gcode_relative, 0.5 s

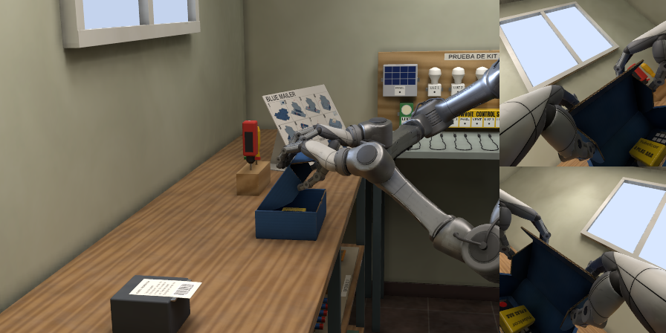R 681 -85 163, 68 31 -67, 61 28 74, 52, tips 13 17 134, 25 85 135, 7 85 135, -11 87 132. L 681 90 161, 67 -31 -67, -61 29 -74, 53, tips 13 -17 134, 24 -87 135, 7 -86 135, -11 -87 131. Base. Camera 440 1839 566, 19 -96 -21, -98 -19 -3

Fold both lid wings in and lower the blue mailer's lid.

T1 G91 G1 X-15.7 Y-7.4 Z-23.2 A-1.4 B3.5 C0.0 S51.2
T1 M100 (thumb) -0.3 -0.2 -1.0
T2 G91 G1 X-16.8 Y8.3 Z-22.4 A1.6 B3.9 C0.1 S51.3
T2 M100 (thumb) -0.3 0.0 0.9
T2 M100 (index) 0.3 1.2 1.2
